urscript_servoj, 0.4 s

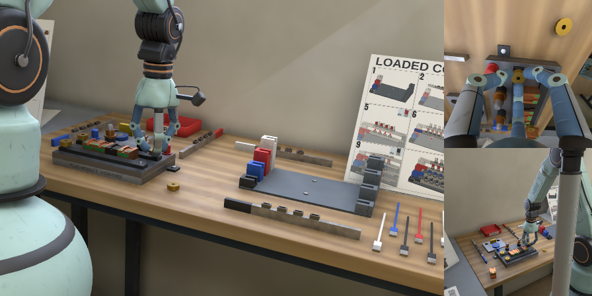R joints 4 21 124 2 28 -161, 382 -24 56, 0 1 -100, -91 42 0, 20, tips 0 -18 146, 17 8 147, -15 10 147. Torso joints 286. Base. Camera -483 -500 381, 89 34 -31, 37 -92 7
servoj([0.0656, 0.3617, 2.1684, 0.0326, 0.4827, -2.8052])
rq_move(219)
set_thumb([0.000, -0.018, 0.146])
set_index([0.017, 0.008, 0.147])
set_middle([-0.015, 0.010, 0.147])
set_torso([0.286])
set_base([0.000, 0.000, 0.0000])

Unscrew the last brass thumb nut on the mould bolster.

servoj([0.0644, 0.3458, 2.1644, 0.0257, 0.5045, -1.8784])
rq_move(205)
set_thumb([0.000, -0.022, 0.146])
set_index([0.019, 0.011, 0.146])
set_middle([-0.019, 0.011, 0.146])
